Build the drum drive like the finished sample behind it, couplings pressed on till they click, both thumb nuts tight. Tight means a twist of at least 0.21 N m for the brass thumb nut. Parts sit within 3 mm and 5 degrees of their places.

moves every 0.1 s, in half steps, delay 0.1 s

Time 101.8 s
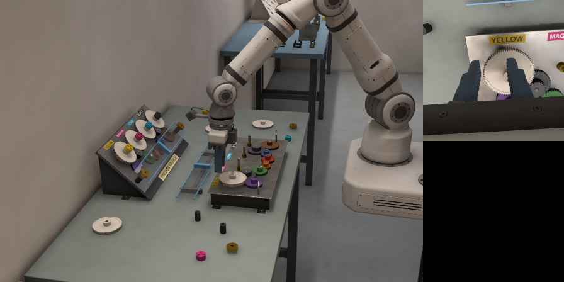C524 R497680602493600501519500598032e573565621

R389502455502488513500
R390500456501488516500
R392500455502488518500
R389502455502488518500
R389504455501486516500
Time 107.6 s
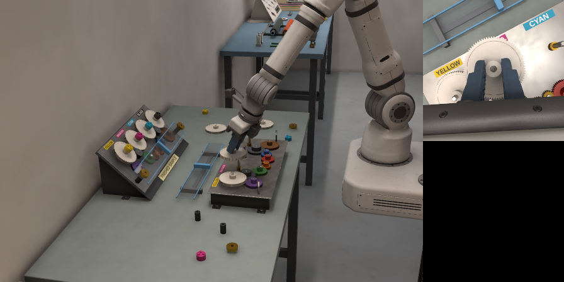C524 R516678630465590527562500579019e594553628

R511512509
hold
R500500500
hold
hold
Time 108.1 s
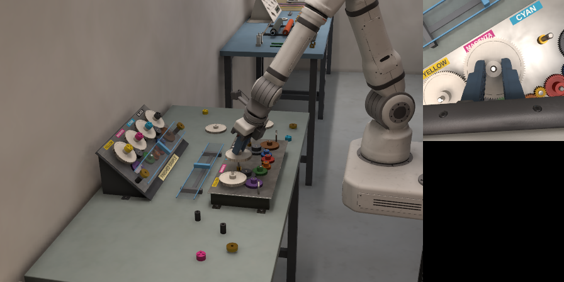C524 R516679630466590527563500578019e594554628

R499500498
R499504498
R499508498
R500510500
R502510499
R503516501
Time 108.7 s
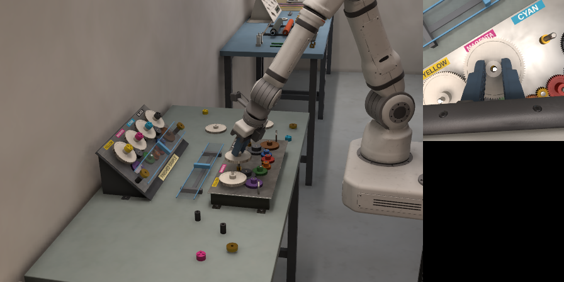C524 R516680630465590527563501578019e592554628

R500500500
hold
hold
hold
hold
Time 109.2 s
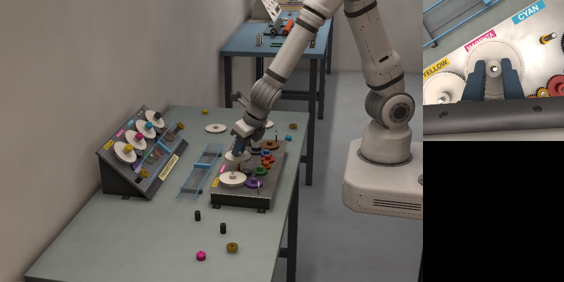C524 R516680630466590527563500578019e592554628

hold
R503496501502502499500
R504492502
hold
R501496502499500498500
hold
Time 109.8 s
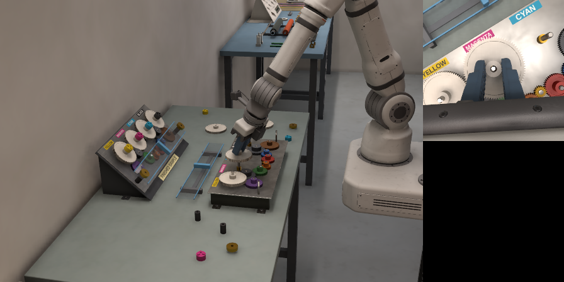C524 R517679630467590528563500577019e593554628

hold
hold
R500502500
R499504498
R499508498
R502510499
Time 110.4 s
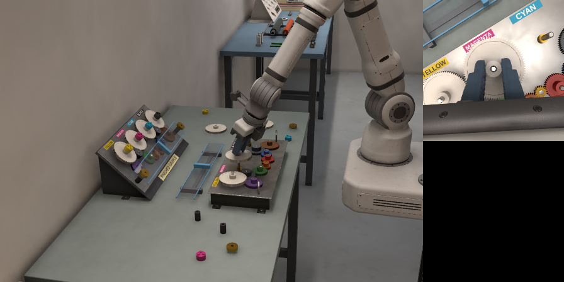C524 R516681630467590528563499577019e592554628

R502512499
R500512500
R500512500
R500510500
R500510500
